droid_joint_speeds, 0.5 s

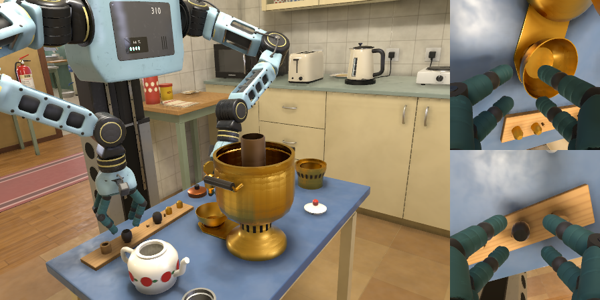R joints 71 70 -123 130 -132 59 4, 264 -250 75, 0 0 -100, -33 -94 0, 33, tips 19 -24 131, 19 25 131, -19 25 131, -19 -25 131. L joints 65 33 -112 108 -132 41 18, 351 -1 71, 11 -42 -90, 25 -87 44, 23, tips 18 19 131, 19 -19 131, -19 -20 131, -19 20 131. Torso joints 733. Base. Camera 910 -620 476, -62 72 -33, 77 64 -6

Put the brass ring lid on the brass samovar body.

[0.00, 0.00, 0.00, 0.00, 0.00, 0.00, 0.00, 0.70, 0.000, 0.000, 0.000, 0.000, 0.000, 0.000, 0.000, 0.000, 0.000, 0.000, 0.000, 0.000, 0.03, 0.05, -0.01, 0.07, 0.01, 0.03, -0.02, 0.78, 0.000, 0.005, 0.000, 0.000, -0.005, 0.000, 0.000, -0.005, 0.000, 0.000, 0.004, 0.000, 0.000, 0.000, 0.000, 0.000]
